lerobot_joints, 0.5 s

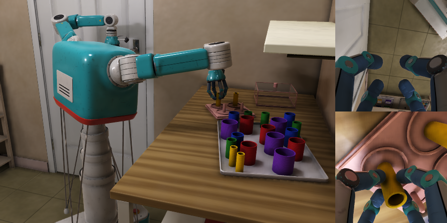R joints 91 65 -79 102 -90 95 -13, 486 -305 62, 3 -24 -97, -37 -91 21, 22, tips 0 -18 122, 17 0 123, 0 17 122, -17 0 123. L joints 141 108 -118 131 -65 93 -45, 302 385 161, -1 0 -100, 0 -100 0, 31, tips 0 23 123, 22 0 123, 0 -22 123, -22 0 123. Torso joints 331. Base. Camera -526 -1282 474, 56 76 -33, 81 -59 1
{"right_j1.pos": 91.5, "right_j2.pos": 64.9, "right_j3.pos": -79.3, "right_j4.pos": 102.1, "right_j5.pos": -89.5, "right_j6.pos": 95.1, "right_j7.pos": -13.0, "right_grip.pos": 17, "right_thumb_x.pos": 0.0, "right_thumb_y.pos": -17.7, "right_thumb_z.pos": 122.4, "right_index_x.pos": 17.4, "right_index_y.pos": 0.0, "right_index_z.pos": 122.5, "right_middle_x.pos": 0.0, "right_middle_y.pos": 17.5, "right_middle_z.pos": 122.2, "right_ring_x.pos": -17.0, "right_ring_y.pos": 0.0, "right_ring_z.pos": 122.7, "left_j1.pos": 141.4, "left_j2.pos": 108.4, "left_j3.pos": -117.9, "left_j4.pos": 131.2, "left_j5.pos": -65.1, "left_j6.pos": 93.4, "left_j7.pos": -44.9, "left_grip.pos": 25, "left_thumb_x.pos": 0.0, "left_thumb_y.pos": 22.6, "left_thumb_z.pos": 122.9, "left_index_x.pos": 22.2, "left_index_y.pos": 0.0, "left_index_z.pos": 122.9, "left_middle_x.pos": 0.0, "left_middle_y.pos": -22.2, "left_middle_z.pos": 122.9, "left_ring_x.pos": -22.2, "left_ring_y.pos": 0.0, "left_ring_z.pos": 122.9, "t1.pos": 331.5, "forward.pos": 0.0, "left.pos": 0.0, "turn_left.pos": 0.0}

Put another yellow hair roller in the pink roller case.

{"right_j1.pos": 94.4, "right_j2.pos": 69.5, "right_j3.pos": -76.7, "right_j4.pos": 104.2, "right_j5.pos": -85.7, "right_j6.pos": 99.2, "right_j7.pos": -14.9, "right_grip.pos": 25, "right_thumb_x.pos": 0.0, "right_thumb_y.pos": -22.8, "right_thumb_z.pos": 122.9, "right_index_x.pos": 22.8, "right_index_y.pos": 0.0, "right_index_z.pos": 122.9, "right_middle_x.pos": 0.0, "right_middle_y.pos": 22.4, "right_middle_z.pos": 123.2, "right_ring_x.pos": -22.8, "right_ring_y.pos": 0.0, "right_ring_z.pos": 123.1, "left_j1.pos": 141.5, "left_j2.pos": 108.4, "left_j3.pos": -117.8, "left_j4.pos": 131.2, "left_j5.pos": -65.1, "left_j6.pos": 93.4, "left_j7.pos": -44.9, "left_grip.pos": 25, "left_thumb_x.pos": 0.0, "left_thumb_y.pos": 22.7, "left_thumb_z.pos": 122.9, "left_index_x.pos": 23.1, "left_index_y.pos": 0.0, "left_index_z.pos": 122.6, "left_middle_x.pos": 0.0, "left_middle_y.pos": -23.1, "left_middle_z.pos": 122.6, "left_ring_x.pos": -23.0, "left_ring_y.pos": 0.0, "left_ring_z.pos": 122.6, "t1.pos": 331.5, "forward.pos": 0.0, "left.pos": 0.0, "turn_left.pos": 0.0}
